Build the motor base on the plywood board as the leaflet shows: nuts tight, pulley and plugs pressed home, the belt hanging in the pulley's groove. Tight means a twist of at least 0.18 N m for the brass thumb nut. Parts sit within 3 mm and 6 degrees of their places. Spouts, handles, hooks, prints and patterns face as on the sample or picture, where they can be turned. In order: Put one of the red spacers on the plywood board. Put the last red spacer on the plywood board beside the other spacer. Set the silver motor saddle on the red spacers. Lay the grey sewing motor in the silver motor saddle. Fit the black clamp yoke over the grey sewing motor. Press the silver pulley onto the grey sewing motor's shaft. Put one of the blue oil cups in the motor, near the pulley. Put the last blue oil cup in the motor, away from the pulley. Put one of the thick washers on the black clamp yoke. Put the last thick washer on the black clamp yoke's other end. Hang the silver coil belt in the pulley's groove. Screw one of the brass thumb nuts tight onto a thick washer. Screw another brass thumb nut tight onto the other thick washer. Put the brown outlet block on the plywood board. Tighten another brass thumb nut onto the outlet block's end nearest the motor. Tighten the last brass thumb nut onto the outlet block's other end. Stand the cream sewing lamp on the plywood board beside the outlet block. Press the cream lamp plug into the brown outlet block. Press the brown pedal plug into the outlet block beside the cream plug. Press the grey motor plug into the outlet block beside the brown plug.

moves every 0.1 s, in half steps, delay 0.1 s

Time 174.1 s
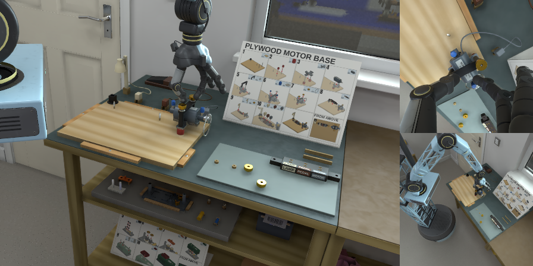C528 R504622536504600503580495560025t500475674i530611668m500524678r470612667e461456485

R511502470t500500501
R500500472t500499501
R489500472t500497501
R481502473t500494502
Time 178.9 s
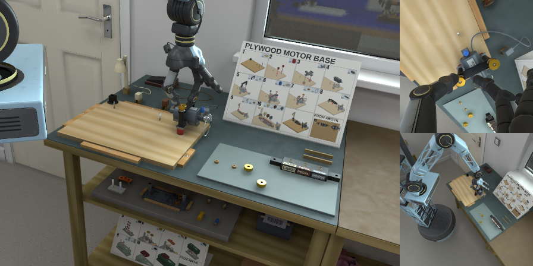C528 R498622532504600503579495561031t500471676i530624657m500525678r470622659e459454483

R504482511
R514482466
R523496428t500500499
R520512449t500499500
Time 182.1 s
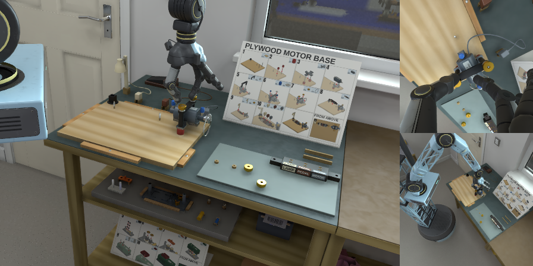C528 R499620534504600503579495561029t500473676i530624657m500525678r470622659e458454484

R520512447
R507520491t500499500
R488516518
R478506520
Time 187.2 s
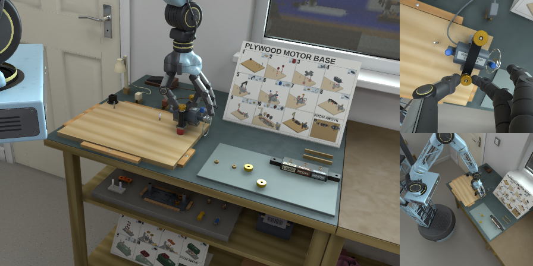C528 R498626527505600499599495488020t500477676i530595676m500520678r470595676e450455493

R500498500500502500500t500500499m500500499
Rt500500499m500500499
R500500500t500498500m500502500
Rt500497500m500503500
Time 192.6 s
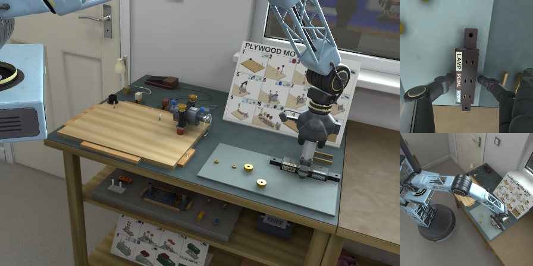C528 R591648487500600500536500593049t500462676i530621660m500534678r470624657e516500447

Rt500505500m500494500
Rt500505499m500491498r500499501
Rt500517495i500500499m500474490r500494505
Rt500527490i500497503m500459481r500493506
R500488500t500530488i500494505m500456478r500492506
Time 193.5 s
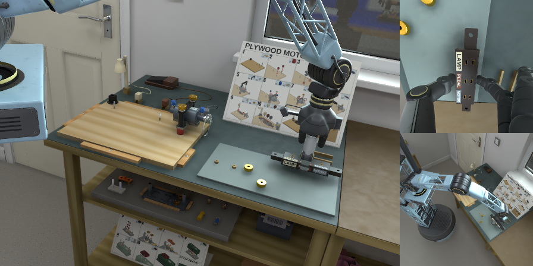C528 R591642487500600500536500593039t500467675i530612667m500529678r470613666e514496447

R481400507i500495503r500492505
R458420519i500497502r500492505
R428450531r500492504
R408478539i500498501r500494503
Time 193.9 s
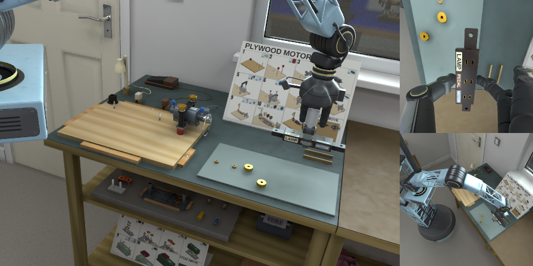C528 R587623488500600500536500593039t500467675i530606671m500529678r470603673e507481445

R403490543
R405494543r500496502
R402496542i500498501r500497501
R402494542
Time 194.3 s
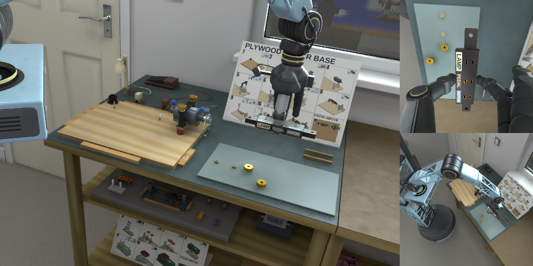C528 R567620497501600500536500593039t500467675i530604672m500529678r470597676e497470451

R402494542i500497501
R402494542
R402494542i500497501
R403494543i500495502
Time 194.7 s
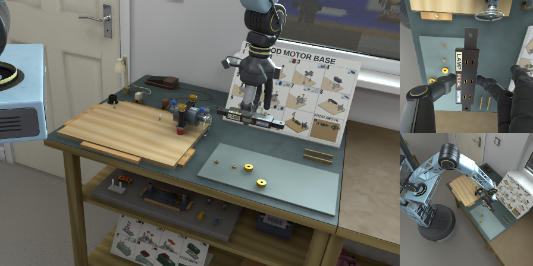C528 R546619506501600500536500593039t500467675i530601674m500529678r470594676e487462457

R403496543
R402494542i500496502
R402494542
R402494542
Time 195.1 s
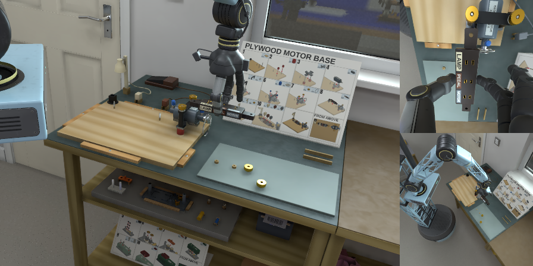C528 R525618516500600499536500593039t500467675i530596675m500529678r470594676e477456465

R402496542
R402494542
R403494543
R405494543
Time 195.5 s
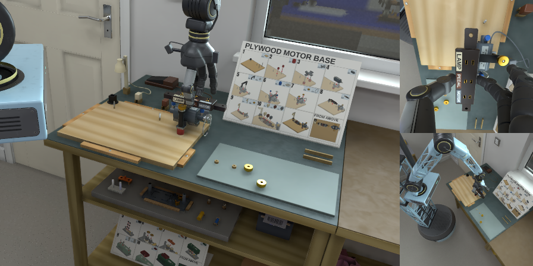C528 R504617525500600499536500593039t500467675i530595676m500529678r470594676e467452472

R404494541
R402494542
R402494542
R403494543
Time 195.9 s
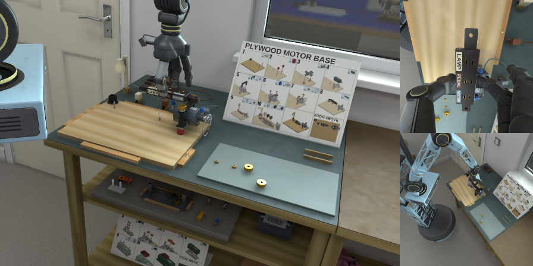C528 R483616534500600499536501593039t500467675i530595676m500529678r470594676e455449479

R402496542
R405506538501500502500
R414524537
R436550528
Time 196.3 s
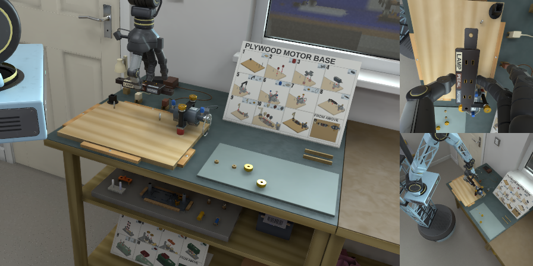C528 R462616543500600499536500593039t500467675i530595676m500529678r470594676e444448486

R466576516
R489578504
R500560500
R499534498
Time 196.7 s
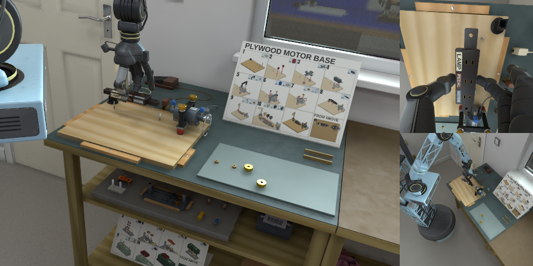C528 R453630547500600499536501593039t500467675i530595676m500529678r470594676e443456498

R499514498
hold
R502498499
hold
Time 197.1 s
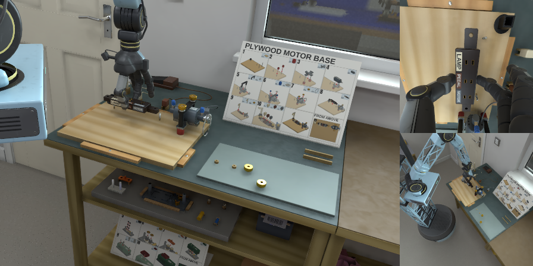C528 R453635547500600499536501593039t500467675i530595676m500529678r470594676e443460501

hold
R506504515
R512510530499500498500
R516514539497500499500
R512514536
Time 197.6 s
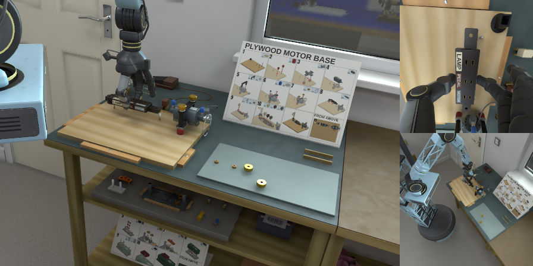C528 R454636550500600499536501593039t500467675i530595676m500529678r470594676e444461503

R509514522
R504518509
R501526502
R500530500
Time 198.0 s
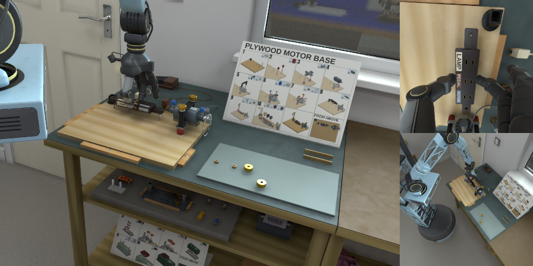C528 R456640555500600498536502593039t500467675i530595676m500529678r470594676e445466507

R500530500
R500522500
R499510498
hold
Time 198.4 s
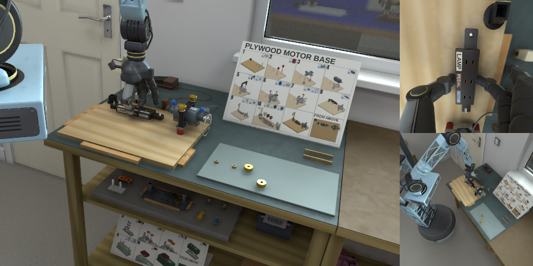C528 R456646556500600498536502593039t500467675i530595676m500529678r470594676e446471511

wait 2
R500500500t500523493m500465486
Rt500508498m500487497
Rt500499500m500500501
Rm500501500
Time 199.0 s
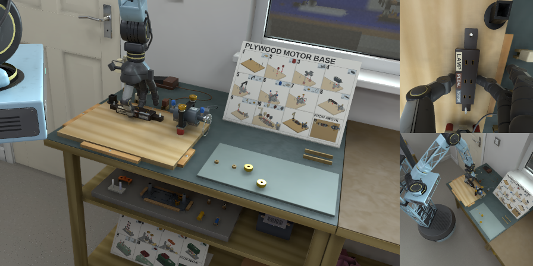C528 R456646556500600499536501593041t500466675i530595676m500530678r470594676e446471511

hold
Rt500500499m500500499
Rt500498500m500502500
Rt500493500i500510495m500508500r500510495
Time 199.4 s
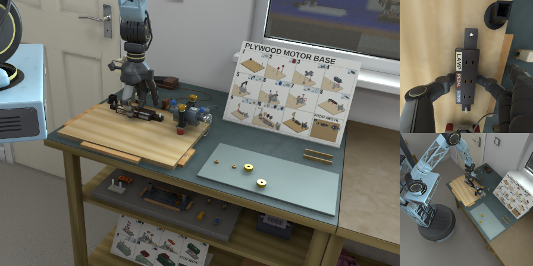C528 R456646555500600499536501593044t500464675i530595676m500532678r470594676e446471511

Rt500491500i500517491m500509500r500519489
Rt500494501i500520488m500506500r500520488
Rt500499501i500515489m500502500r500518488
Rt500501500i500512491r500513491
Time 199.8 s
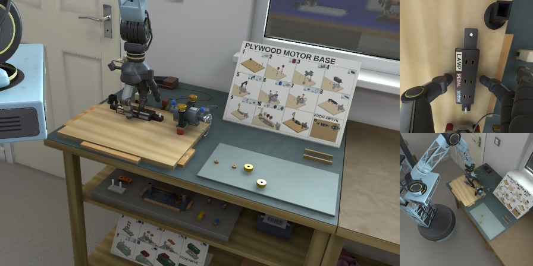C528 R456646556500600499536501593060t500457676i530613666m500540678r470613666e446471511

Ri500509493r500508494
Ri500506495r500504497
hold
hold
R500478500t500503500m500496500r500501499
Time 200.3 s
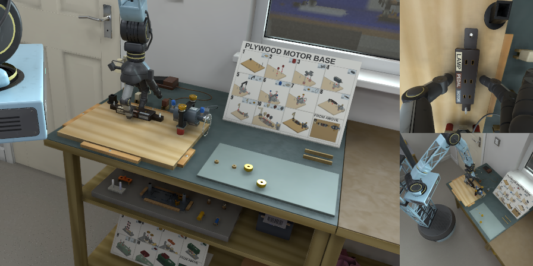C528 R456646555500600499536501593058t500458676i530623659m500540678r470623658e446471511

R500454500t500507500m500495500
R499426498t500505500m500495500
R500406500t500505500m500495500
R500394500t500505500m500495500
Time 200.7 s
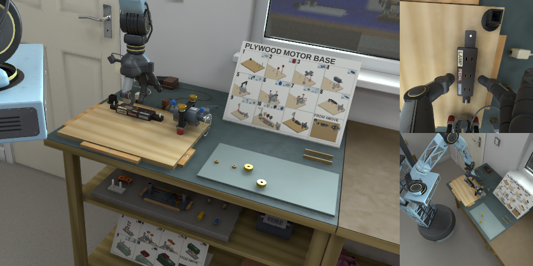C528 R456637555500600499536501593049t500463676i530622659m500536678r470623659e445464506

R503394497t500501500m500499500
R521406483498500501500t500507498i500501499m500489497r500500499
R543424468t500501500i500503498m500498500r500502498
R564462450t500503500m500496500r500502498
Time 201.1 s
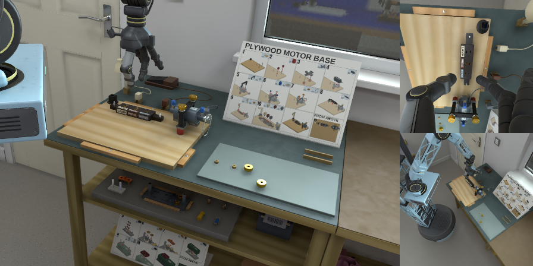C528 R458615554501600499536501593040t500467675i530622660m500530678r470622659e441450491

R579500438t500509498i500499501m500488497r500501499
R585520433498498501500t500500501i500502499m500502501r500505496
R588520434500498500500t500498501m500505501
R587520433r500505496
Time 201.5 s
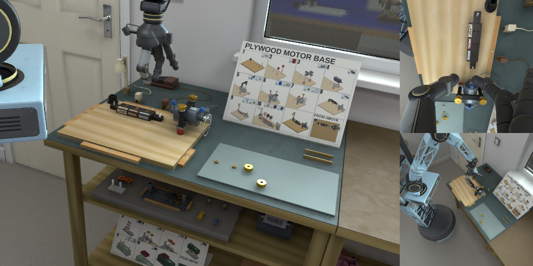C528 R473612542500600498536502593026t500472674i530624658m500522676r470620661e449447482

R586520431r500503497
R585520433500498500500
R585520433
R585520433
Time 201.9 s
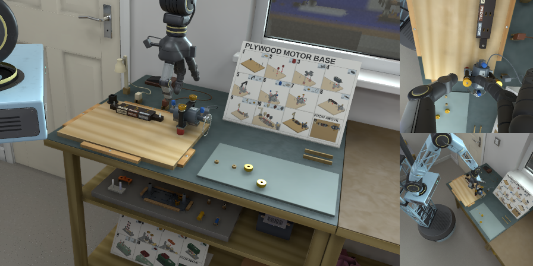C528 R492616528500600499535501594037t500469676i530624658m500529678r470624657e461449475

R585520433
R583520434
R585518433499498498500
R585518433
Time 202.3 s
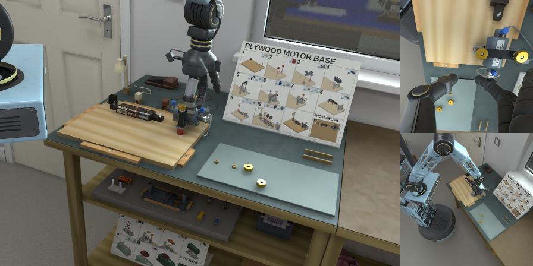C528 R510621513500600499534501594037t500469676i530624658m500529678r470625657e472453467

R584520431502498499500
R585520433
R585520433
R584518436
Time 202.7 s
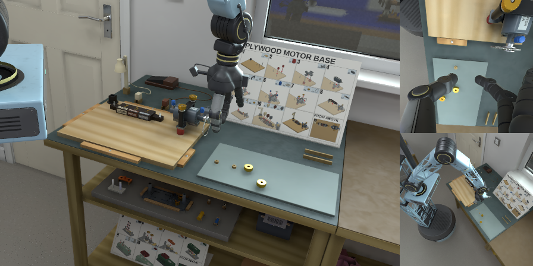C528 R528625499500600500533500594037t500469676i530624658m500529678r470625656e483458457

R580522436500498500500
R570536444
R556550456
R531554477
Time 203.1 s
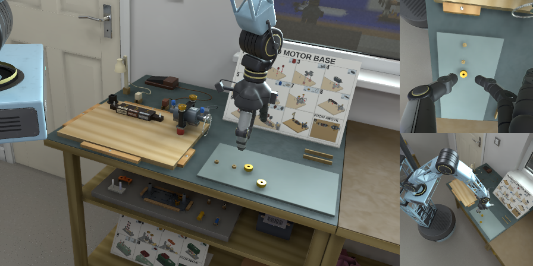C528 R545631485499600500532500595037t500469676i530624658m500529678r470625656e494465447

R510544494
R498524501
R498508501
hold
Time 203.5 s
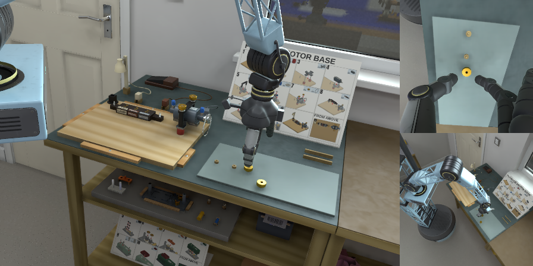C528 R549640482499600500532500595037t500469676i530624658m500529678r470625656e500472447

hold
R499512503
R499526503
R498534501
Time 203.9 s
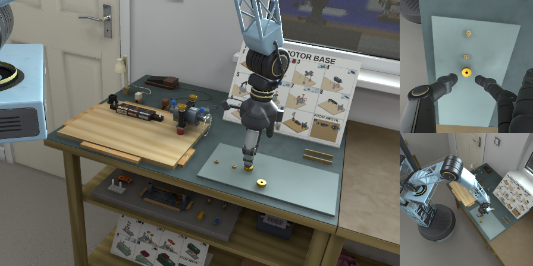C528 R549642482500600500532500595037t500469676i530624658m500529678r470625656e501474448

R500532500
R500526500
R500518500
R500510500
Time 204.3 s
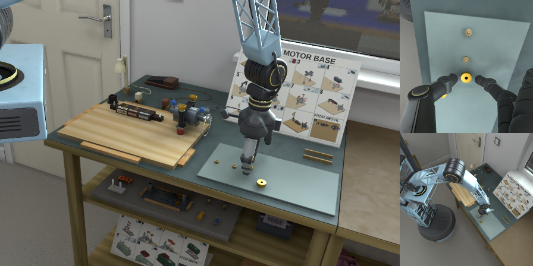C528 R549648482499600500532500595037t500469676i530624658m500529678r470625656e503477450

hold
hold
Rt500503500m500497500
Rt500505500m500496500
Rm500496500
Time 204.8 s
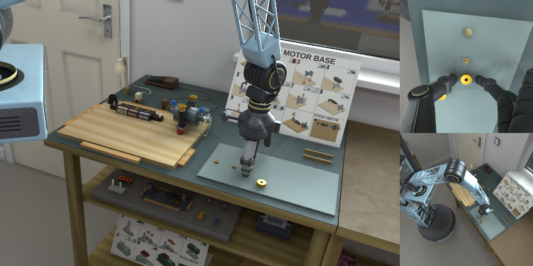C528 R549649482500600500532500595036t500469676i530624658m500528678r470625656e503478450

Rt500505500m500496500
Rt500505500m500496500
Rt500505500m500496500
Rt500505500m500496500
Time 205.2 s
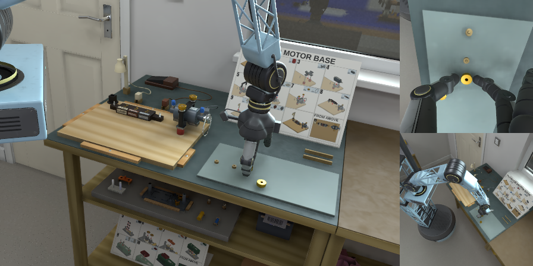C528 R549649482500600500532500595026t500474676i530624658m500523678r470625656e503478450

Rt500505500m500496500
Rt500503499m500496499r500499501
Rt500510496i500498502m500485494r500494505
Rt500517493i500494505m500475489r500493506
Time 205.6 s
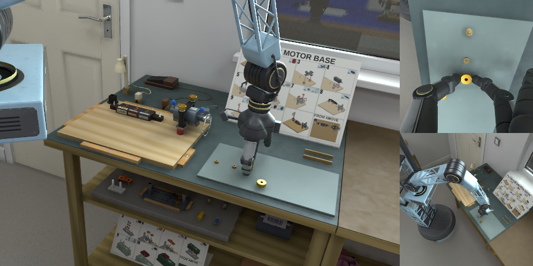C528 R549649482500600500532501595023t500476676i530624658m500522678r470625657e503478450

Rt500518493i500491508m500473488r500492506
R500490500t500518493i500491507m500473488r500492506
R500472500i500492506r500492506
R500446500i500494504r500492505
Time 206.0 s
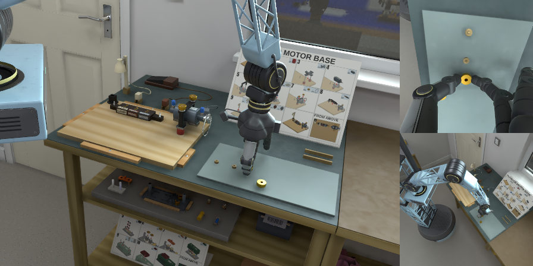C528 R549648482500600500532500595019t500477675i530615665m500520677r470616664e503478450

R498420501r500492505
R490408508r500492505
R473412524500500500500i500502498r500492505e452440487
R455432544r500492505
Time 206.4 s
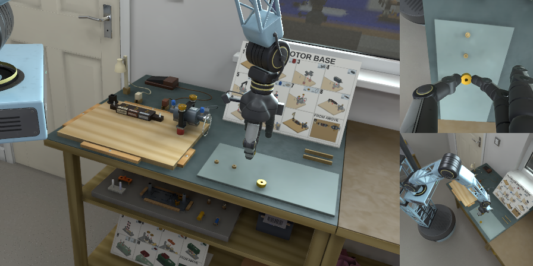C528 R548633483500600500532500595019t500478675i530605672m500520677r470606670e496467447

R437460558r500492504
R427480570
R423486572
R423488572
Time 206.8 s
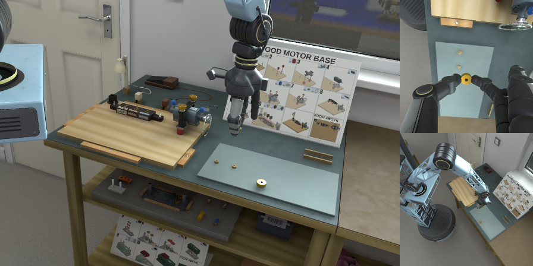C528 R536623495500600500532500595019t500478675i530602674m500520677r470597676e486458451

R425488571
R425488571
R424488569
R424486569501498502500
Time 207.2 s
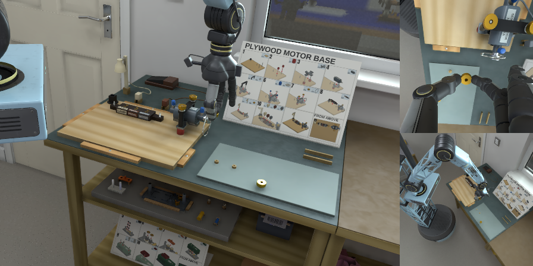C528 R520620510500600500532500595019t500478675i530602674m500520677r470596676e477455462

R423486570
R423488570
R423488572
R425488571
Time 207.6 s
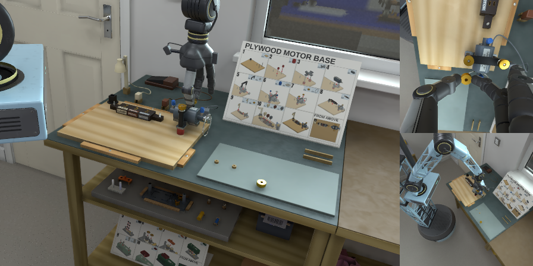C528 R501617527500600500531500595019t500478675i530602674m500520677r470596676e466452473

R425486571
R428498568
R431520564
R448548547
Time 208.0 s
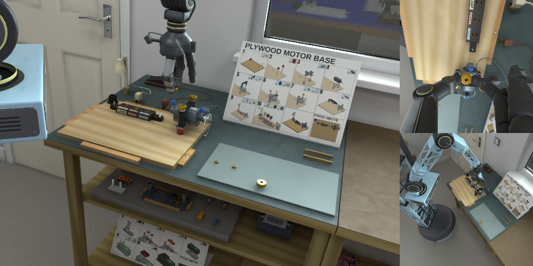C528 R487615541500600500531500595019t500478675i530602674m500520677r470596676e459452480

R474574526
R494576507
R500560500
R499536498
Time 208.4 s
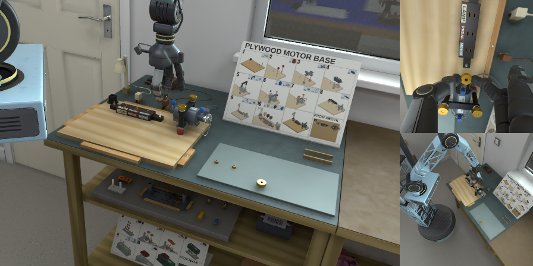C528 R480629548500600499531501595019t500478675i530602674m500520677r470596676e460460492

hold
hold
hold
hold
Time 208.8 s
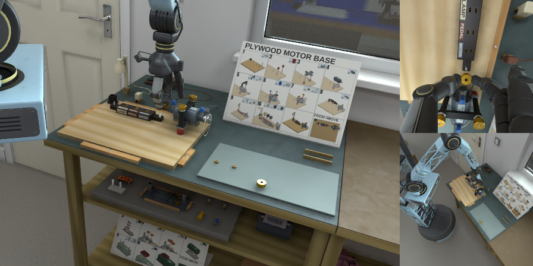C528 R480634547500600500531500595019t500478675i530602674m500520677r470596676e461463494

R494514500502500499500
R488526503504500499500
R490528502504500499500
R496522500
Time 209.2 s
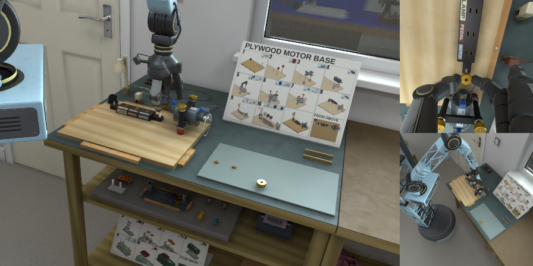C528 R479636548500600501531499595019t500478675i530602674m500520677r470596676e461465496

R499516498
R500516500
R500516500
R500516500
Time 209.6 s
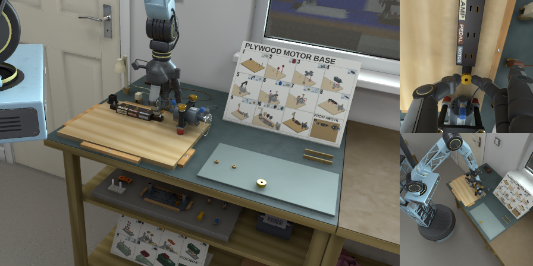C528 R478641548500600502531498595019t500478675i530602674m500520677r470596676e461467499

R500510500
hold
hold
Rt500513495i500505497m500479491r500499500
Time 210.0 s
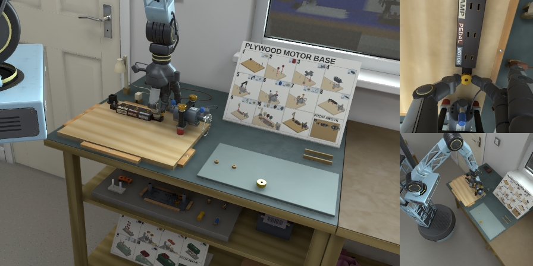C528 R478643548500600502531498595019t500478675i530602674m500520677r470596676e461469500

Rt500504499i500502499m500493498
Rt500499500i500501500m500500501r500501500
Rm500501500r500501500
Rt500499500i500499500
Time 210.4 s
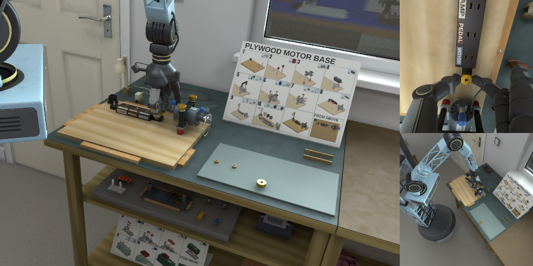C528 R478643548500600502531498595022t500476675i530602674m500521678r470596676e461469500

Rt500499500i500498501
Rt500498500i500502499m500502500r500505497
Ri500501500
R500498500502500499500i500502499r500504498
R502488506515500494500i500507495r500507496
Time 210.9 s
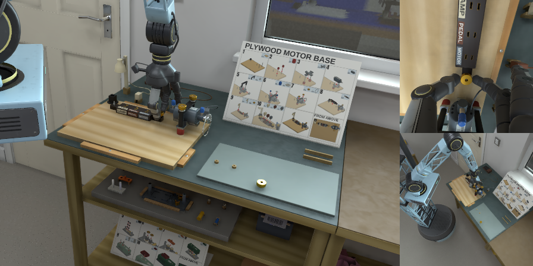C528 R478643548500600502531498595026t500474675i530604673m500523678r470600674e461469500

R502478510525500492500i500513491r500513492
R492480512519500494500r500513492
R483490518r500510494
R483498528t500504499i500506495
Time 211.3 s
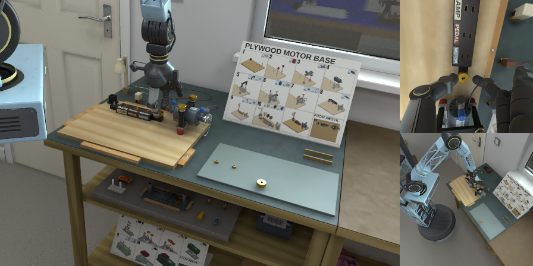C528 R478640549504599514531485594030t500470676i530612667m500524678r470611667e459465497

R491500532t500506499
R504500531i500502498
R514502529t500508498
R527502524t500508498
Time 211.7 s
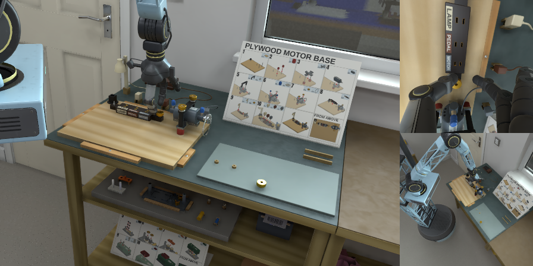C528 R475640555504599514531485594031t500469676i530614666m500524678r470616664e457466500

R536502514t500508498
R539502500
R530502490t500500501i500505496r500502498
R523500482t500496501m500501500r500505496
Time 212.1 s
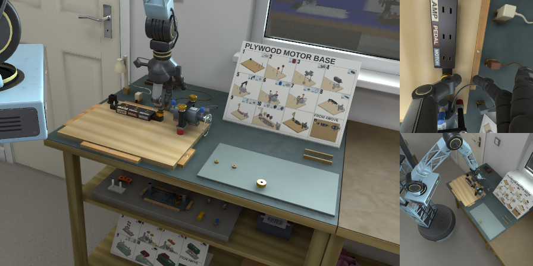C528 R481640558505599515531485594023t500478674i530613666m500524678r470616664e460468500

R517500478t500495501i500505496r500505496
R508500471t500494501i500505496r500504497
R497500467t500493502i500505496
R485500469t500492502i500505496
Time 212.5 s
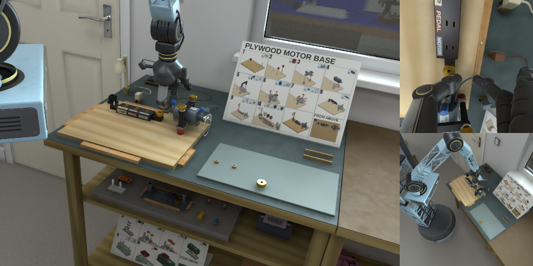C528 R485640555505599515531484594023t500478674i530616665m500525678r470621660e463467497

R475502476500500500500t500491502i500505495
R469504487t500491502
R466504496t500492502
R468504506t500493502i500505496
